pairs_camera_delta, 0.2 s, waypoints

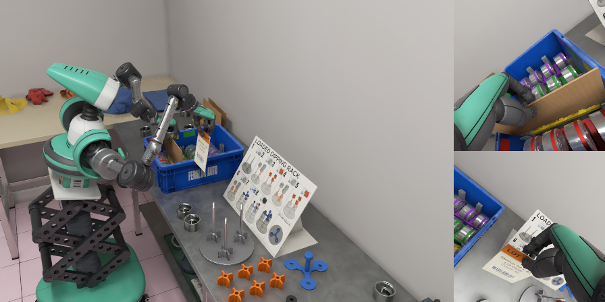R -87 -68 1633, 0 88 47, 89 -21 40, 0, tips 15 40 124, 24 52 126, 6 52 126, -10 43 56, -22 42 51. L -246 -49 1888, 11 82 56, -86 37 -36, 0, tips 15 -40 124, 24 -52 125, 5 -54 125, -10 -43 56, -22 -42 51. Base. Camera 1059, 1 -87 -49

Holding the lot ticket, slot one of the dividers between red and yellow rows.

R: position x=+0 y=+0 z=+0 thumb thumb_x=+2 thumb_y=+19 thumb_z=-7 index index_x=-3 index_y=-9 index_z=-4 middle middle_x=+0 middle_y=-8 middle_z=-4 ring ring_x=+0 ring_y=-1 ring_z=+0 little little_x=+1 little_y=+0 little_z=+1 | L: position x=+0 y=+11 z=+5 thumb thumb_x=+5 thumb_y=-21 thumb_z=-8 index index_x=-3 index_y=+11 index_z=-5 middle middle_x=+0 middle_y=+8 middle_z=-4 ring ring_x=+0 ring_y=+0 ring_z=+0 little little_x=+0 little_y=+0 little_z=+0 | base forward=+0 left=+0 turn_left=+0.0
